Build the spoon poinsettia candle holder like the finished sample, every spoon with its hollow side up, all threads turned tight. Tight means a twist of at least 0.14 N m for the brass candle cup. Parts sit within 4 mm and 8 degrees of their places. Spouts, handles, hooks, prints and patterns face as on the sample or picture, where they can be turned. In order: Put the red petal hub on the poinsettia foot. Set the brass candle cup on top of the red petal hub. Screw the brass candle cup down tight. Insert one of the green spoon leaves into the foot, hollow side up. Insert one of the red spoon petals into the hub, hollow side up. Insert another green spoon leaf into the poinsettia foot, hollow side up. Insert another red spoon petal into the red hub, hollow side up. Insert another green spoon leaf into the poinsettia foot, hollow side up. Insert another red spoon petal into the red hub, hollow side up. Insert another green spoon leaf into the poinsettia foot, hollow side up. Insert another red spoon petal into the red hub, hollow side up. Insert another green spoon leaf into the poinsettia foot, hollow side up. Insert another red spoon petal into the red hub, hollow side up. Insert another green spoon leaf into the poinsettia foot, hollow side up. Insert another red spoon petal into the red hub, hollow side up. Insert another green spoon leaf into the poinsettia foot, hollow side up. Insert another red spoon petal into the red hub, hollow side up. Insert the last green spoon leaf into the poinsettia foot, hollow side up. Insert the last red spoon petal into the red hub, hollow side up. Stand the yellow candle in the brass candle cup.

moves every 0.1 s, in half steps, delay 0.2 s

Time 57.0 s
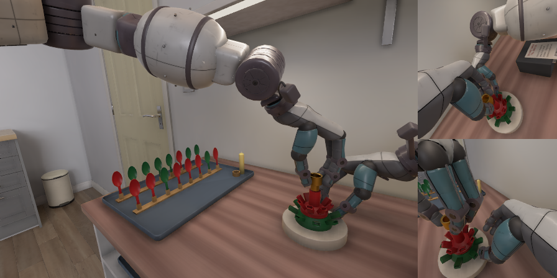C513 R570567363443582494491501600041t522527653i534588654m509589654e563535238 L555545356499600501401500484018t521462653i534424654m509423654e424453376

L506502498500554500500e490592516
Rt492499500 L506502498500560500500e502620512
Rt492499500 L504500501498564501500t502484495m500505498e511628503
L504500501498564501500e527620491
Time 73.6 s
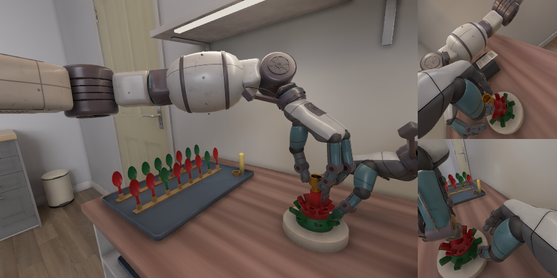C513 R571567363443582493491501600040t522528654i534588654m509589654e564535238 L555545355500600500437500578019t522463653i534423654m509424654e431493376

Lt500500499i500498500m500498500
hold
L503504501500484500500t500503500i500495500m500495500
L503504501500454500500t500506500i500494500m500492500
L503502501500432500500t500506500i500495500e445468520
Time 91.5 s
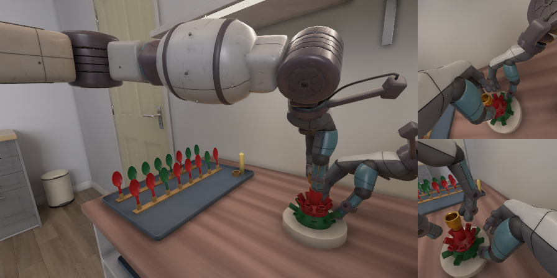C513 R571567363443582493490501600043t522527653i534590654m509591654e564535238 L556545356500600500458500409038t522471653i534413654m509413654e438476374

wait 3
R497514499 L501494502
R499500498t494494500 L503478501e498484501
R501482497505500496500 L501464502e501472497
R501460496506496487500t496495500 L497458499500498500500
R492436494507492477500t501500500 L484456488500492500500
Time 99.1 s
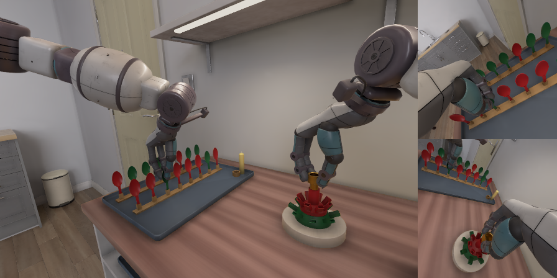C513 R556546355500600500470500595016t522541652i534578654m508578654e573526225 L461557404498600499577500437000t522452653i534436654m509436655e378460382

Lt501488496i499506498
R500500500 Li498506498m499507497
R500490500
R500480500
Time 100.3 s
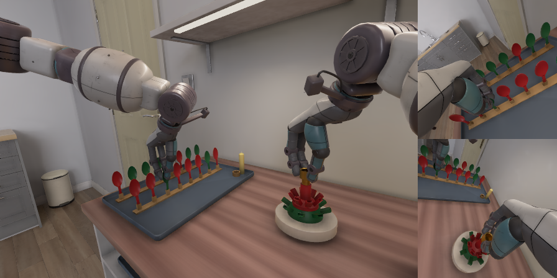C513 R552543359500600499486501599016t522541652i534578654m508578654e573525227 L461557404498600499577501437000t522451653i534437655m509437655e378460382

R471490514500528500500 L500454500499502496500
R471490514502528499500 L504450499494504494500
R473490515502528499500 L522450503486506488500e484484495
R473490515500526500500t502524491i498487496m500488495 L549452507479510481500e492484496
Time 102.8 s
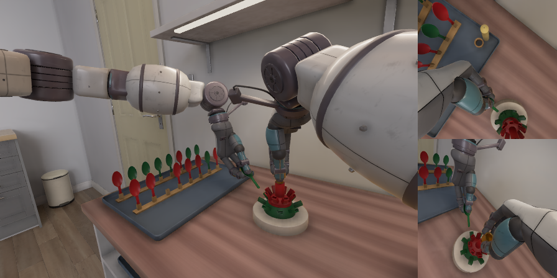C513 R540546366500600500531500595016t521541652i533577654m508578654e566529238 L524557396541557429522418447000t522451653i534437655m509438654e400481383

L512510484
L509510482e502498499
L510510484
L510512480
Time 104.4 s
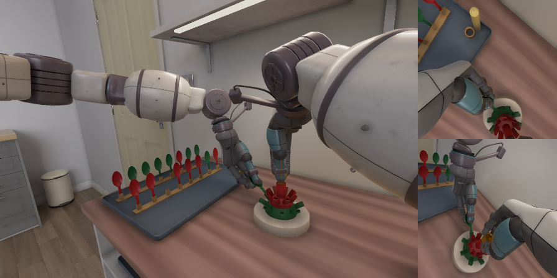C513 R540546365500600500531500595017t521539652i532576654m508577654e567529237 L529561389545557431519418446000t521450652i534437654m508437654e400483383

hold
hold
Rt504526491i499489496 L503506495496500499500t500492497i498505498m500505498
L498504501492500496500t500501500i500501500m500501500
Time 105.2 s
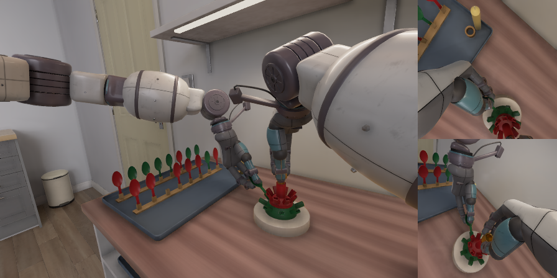C513 R541546365500600500531500595017t521540652i533576654m508577653e567529237 L528561389547555430518417447000t522452653i535436655m508437655e399484383

Rt504527490i498488495m500489495 Lt500505500i500495500m500494500
L499500503t500510500i500486500m500487499
Rt504528489i498487495m500488495 L493492511t500512501i499486500m500486500
Rt504530489i498486495m499487495 L488484521t500512501i499487500m500488501
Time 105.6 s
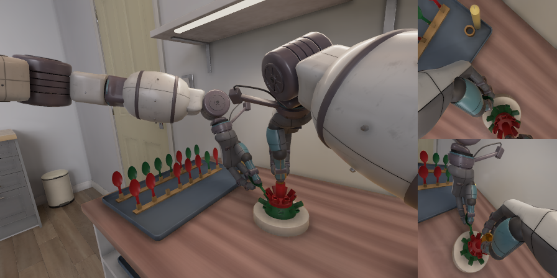C513 R540546365500600500531500595017t521540652i533577653m509578653e567529238 L528561389546555430518417447002t522455653i535432655m508432654e399484383

Rt504531488i498485495m499487494 L483480526t500511501i499490500m501490501
Rm499486494 L483480526501500502500t500508500m501493500e487484500
Rt504530488 L481478527504498505500t500504500e492478501
L478474530509496508500t500501500e494472502
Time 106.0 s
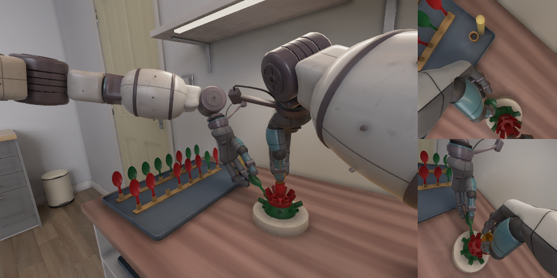C513 R540546366500600500531500595016t521541652i533577654m508578653e566529238 L526558393546555430518417447033t521469654i534415655m509416655e397483383

L467468534515492514500t500499500m500499500e485462500
Rt504529489m500487494 L455460537522488522500e489446499
L441454540528484529500
L433450540531482532500
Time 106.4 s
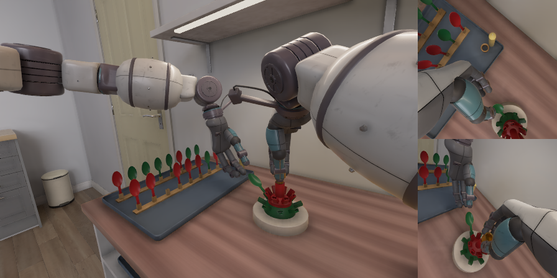C513 R540546366500600500531500595016t521541652i534577654m508578653e566529238 L519552400545564437528424442037t521471653i534414655m509413655e394477384

Rt503528490m500487495 L425452541532482534500
L420456540532482536500e489438491
L418462539534482535500
Rt503527490i497486495m499488495 L415466538535482537500
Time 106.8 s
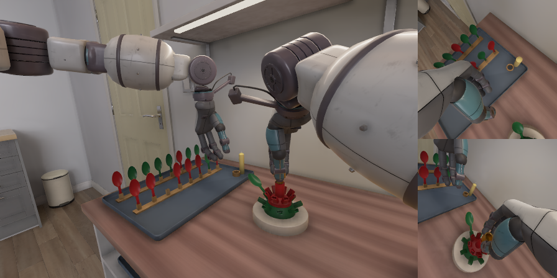C513 R540546366500600500531500595016t522541652i534577654m509578653e567529238 L502541411533587463554451432037t522471653i534414655m509413655e389461382

L415478536532482536500
Rt503525490 L420496532530482534500e503474495
L438518524529484531500e514486498
L461536515522488524500e525498500
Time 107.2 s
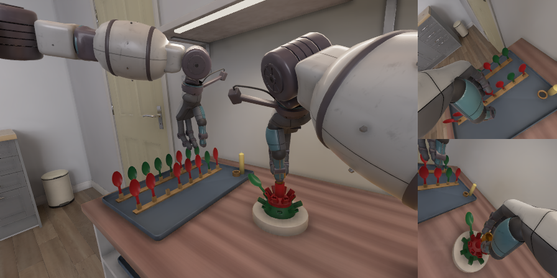C513 R540546366500600500531500595016t522541652i533577654m509578654e567530238 L482537419513598488572483433037t522471653i534413655m509413655e387454381

Rt503527490 L481546506514492517500e526510502
Rt504528489m499487494 L494538502507496510500e526510502
L500522500
hold
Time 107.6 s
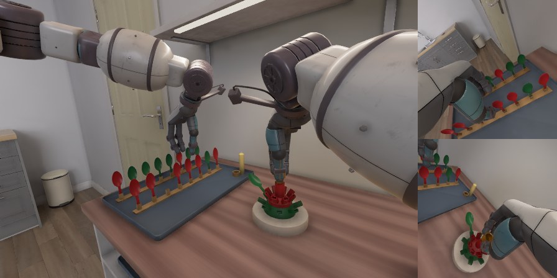C513 R540546366500600500531500595016t522541652i533577654m509578653e566529238 L476545422501600500577500436037t522471653i534413655m509413655e391455381

Rt504529489i498484495
hold
L501502502t500498500i500502500m500502500
L503510503t500495500i500506500m500505500
L504520507498500501500t500495500m500505500
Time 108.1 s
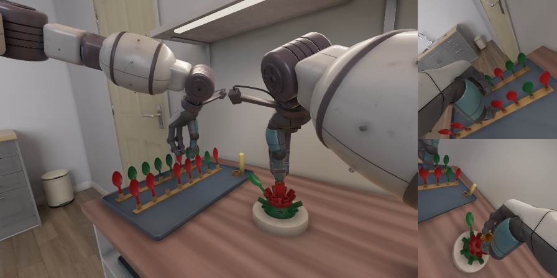C513 R540546366500600500531500595016t522541652i533577654m508578653e566529238 L476545422500600501577500436037t522471653i534414655m509413655e392455381

Rt503527490 L504528507t500495500i500506500m500505500
L504528507498500501500t500496500i500506500m500505500
L504528505t500496500i500506500m500505500
L503528503t500496500i500506500m500505500
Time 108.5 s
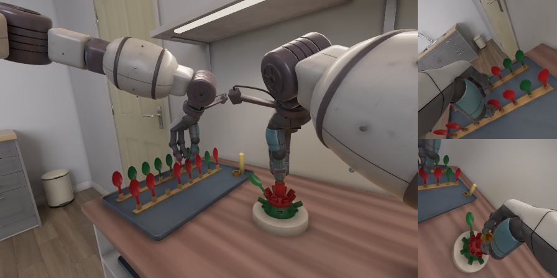C513 R540546366500600500531500595016t522541652i533577654m508578653e566529238 L477550423500600500577500436024t522465653i534421655m509419655e393457382

Rt503526490i498486495m500488495 L501526502498500501500t500495500i500506500m500505500
L501522502t499495500i500506500m500505500e511506501
L500514500t499495500i500506500m500506500
Lt500495500i500507500m500506500
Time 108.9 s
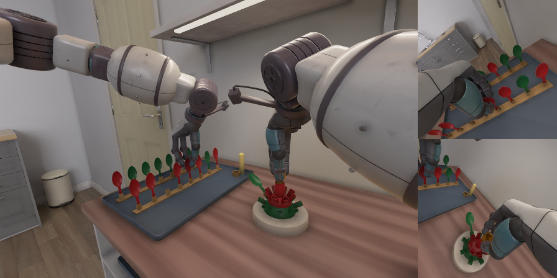C513 R540546366500600500531500595016t522541652i534577654m508578653e566529238 L477555424499600498577499437012t522459653i534428655m509426655e395460382

Lt500495500m500506500
Lt500495500i500503499m500505500
Lt500495500
Lt500496499i499503499m500502499
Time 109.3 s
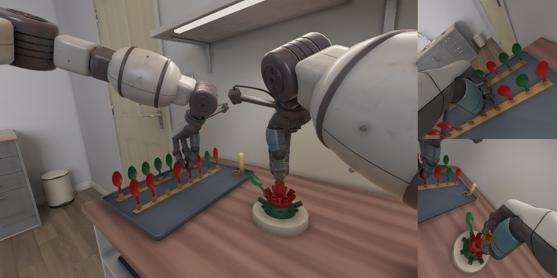C513 R540546366500600500531500595016t522541652i534577654m509578653e566529238 L477556423500600498577499437000t521453654i534436655m509434655e396460382

Lt501490496i498507498m499505497
Lt502483493i497511496m499508495
Lt502482493i497511496m499509495
Lt502482493
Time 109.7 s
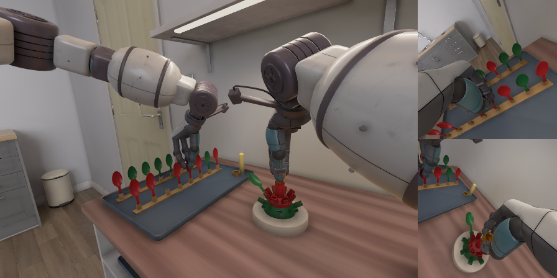C513 R540546366500600500531500595016t522541652i534577654m509578653e566529238 L477556424500600499577499437000t521451653i533437655m509435654e396460382

hold
hold
L502482499
L502464499
R500502500 L502450499497502499500
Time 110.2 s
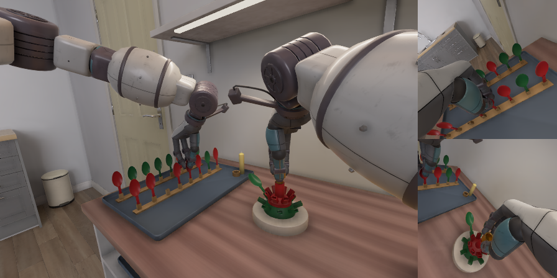C513 R540546366500600500531500595016t522541652i534577654m509578653e566529238 L477556424499600499577500437000t521450653i533437655m509435654e396460382

L506444494496502495500e482474495
Ri497485494 L522438476492500488500e484472495
L541434457490500482500e486472494
L560438439487502479500e494480496
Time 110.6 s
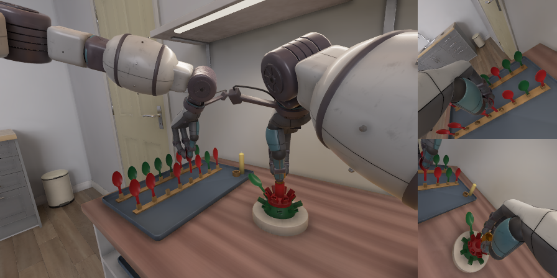C513 R540546366500600500531500595016t522541652i534577654m509578653e566529238 L479545422503600497577496436000t521450653i533437655m509436654e393456381

Rt503528489 L576450423484504476500e508490498
L586468414483502474500e518494498
L591484410483502474500e527502500
Rt503529489i498484494m500487495 L591500412483502474500e530510501
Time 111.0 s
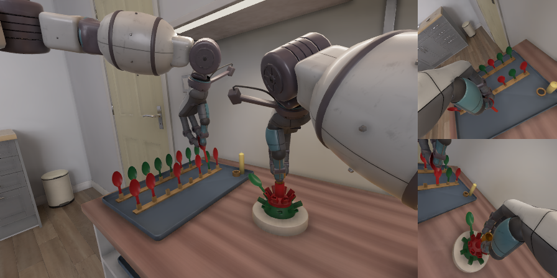C513 R540546366500600500531500595016t522541652i533577654m509578653e566529238 L493533408519597487573477436000t521450653i533437655m509436654e392452380

L588516415484504476500e530522503
L576530429486502477500e527528504
L563542446488502481500e527532504
L542542468491502486500e516526503
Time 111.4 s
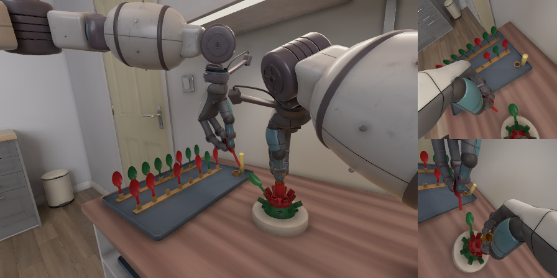C513 R540546366500600500531500595016t522541652i534577654m509578653e566529238 L513533389536590477566458438000t521450653i533437655m509436654e399453381

L524538482495500491500
Rt502528490 L512522492
L503510497
hold
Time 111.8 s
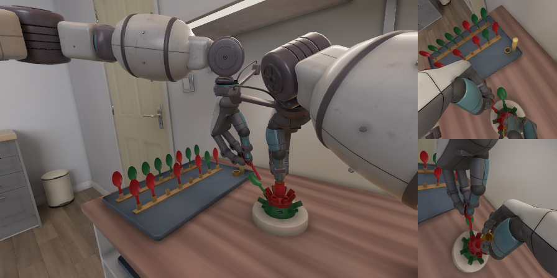C513 R540546366500600500531500595016t522541652i534577654m509578653e567530238 L522541382543586472562449440000t521450653i533437655m509436654e404459381

hold
Rt502527490i497485495m499488495 L492484507
L483466512
L474448517
Rt503526490i497485495 L469444521e468474498
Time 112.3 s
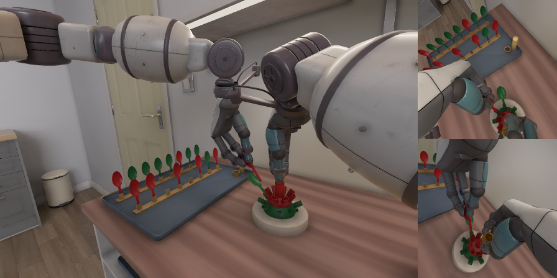C513 R540546366500600500531500595016t522541652i534577654m509578653e567530238 L521540382543586472562449440000t521450653i533437655m509436654e403459381

L474448519
L483462514
L492484507
hold
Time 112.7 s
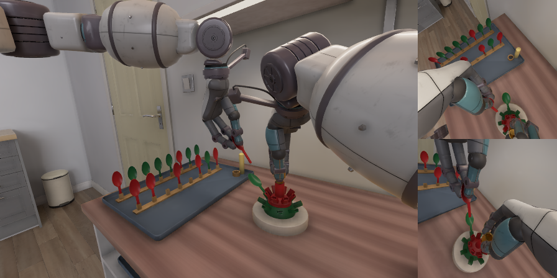C513 R540546366500600500531500595016t521541652i533577654m509578653e566529238 L515528386544586472562449440000t521450653i533437655m509436654e396454381

hold
R500490500
R500480500500498500500
R501478502500486500500
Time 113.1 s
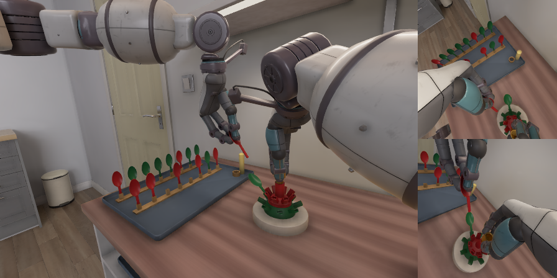C513 R540545366500600500531500595017t521541652i533577654m509578654e566529238 L514526387543586472562449440000t521450653i533437655m509436654e395454381

R500478500502472499500
R499480498502460499500t502525491m500488495
R499484498502452499500
R500484500501448502500e512484492
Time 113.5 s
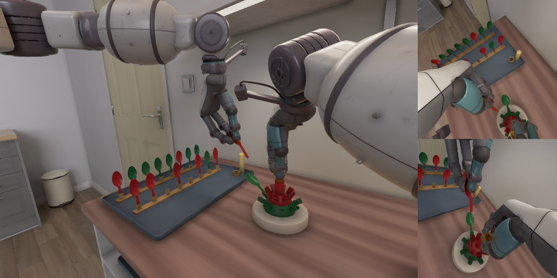C513 R540544366500600500517500599017t522541652i533578654m509578654e567528237 L514526387543586472562449440000t521450653i533437655m509436654e395454381

R500486500501448502500t502524491i498486495m500489495e510482499
R500484500500448500500e504484505
R497484499502450499500t502523492e499486511
R497486499501458502500e500488513
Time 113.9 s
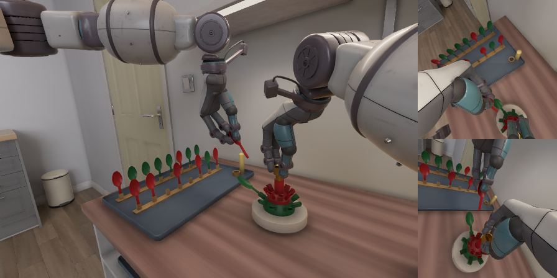C513 R540544366500600500479500598017t522540652i533578654m509578654e569526236 L515526387543586472562449440000t521450653i533437655m509436654e395454381

R497488499501468502500e499492511
R498488501500482500500e499494509
R500488500e501496502
R499500498e499502498
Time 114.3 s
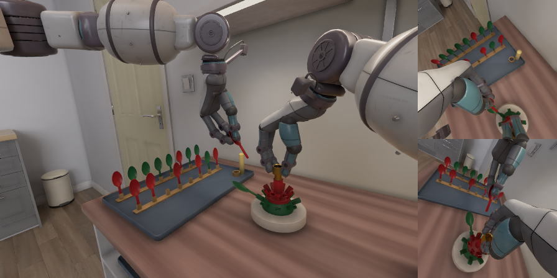C513 R540543366500600500453500588017t522540652i533578654m509578654e569524239 L514526387543586472562449440000t521450653i533437655m509436654e395454381

R499508498e498506494
R499510498e498506494
R499508498e499506496
R499504498e501504496
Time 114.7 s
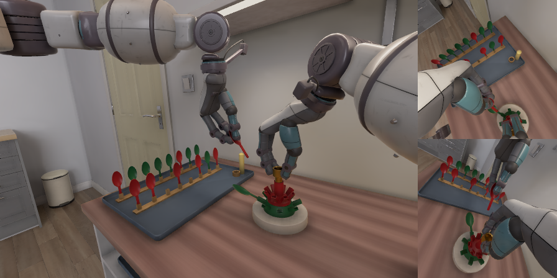C513 R540545366500600500452500588017t522540652i533577654m509578654e568524239 L514526387543586472562449440000t521450653i533437655m509436654e395454381

Rt502524491e501502497
Rt502525491i498486495m499488495 Lt502483494i498511496m499507497
hold
R499510498t501520493i499489496m500491496
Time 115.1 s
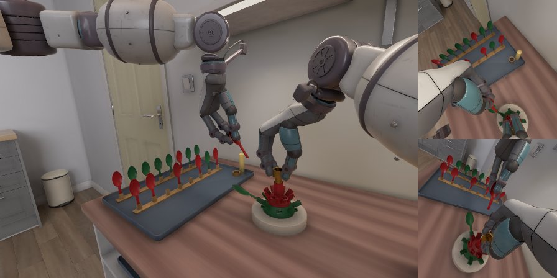C513 R540545366500600500452500588017t522540652i533577654m509578654e568525239 L514526387543586472562449440000t521450653i533437655m509436654e395454381

Rt501507498i500496499m500497499
Rt500499500i500501500m501500500
Rm500501500
Rt500499500i499501500
Rm500501500
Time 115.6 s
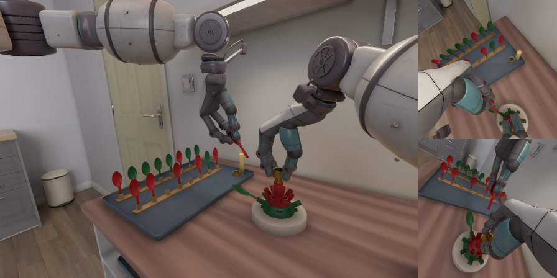C513 R540546366500600501452500588019t521539652i533579654m509579654e568525238 L514526387543586472562449440000t521451653i534439655m509436654e395454381

Rt500497500i500503500m500503500
Rt500492500i500508500m500507500
R500504500t500491501i501509501m500509501
Ri501505501m500505501
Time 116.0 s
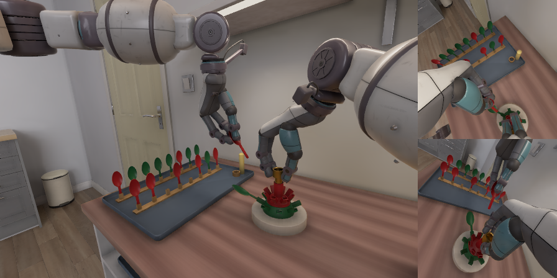C513 R540546366500600500452500588023t521538652i533580654m509581654e568525238 L514526387543586472562449440000t521451653i534439655m509436654e395454381

Ri501501500m500501500
Rm500499500
Rm500499500
hold
hold
